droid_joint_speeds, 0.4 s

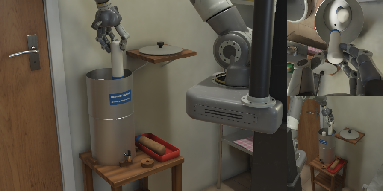R joints 0 33 -13 82 -35 75 -23, 663 -193 1015, -1 -34 -94, 100 -6 1, 42, tips 0 -33 175, 30 21 178, 0 33 178, -30 11 178. Torso joints 707. Base. Camera -351 1169 1356, 51 -80 -32, -84 -53 -3

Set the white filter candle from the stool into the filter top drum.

[0.03, 0.18, 0.04, 0.20, 0.14, -0.47, 0.25, 0.82, 0.000, 0.000, 0.000, 0.000, 0.000, 0.000, 0.000, 0.000, 0.000, 0.000, 0.000, 0.000, 0.000, 0.000, 0.000, 0.000]
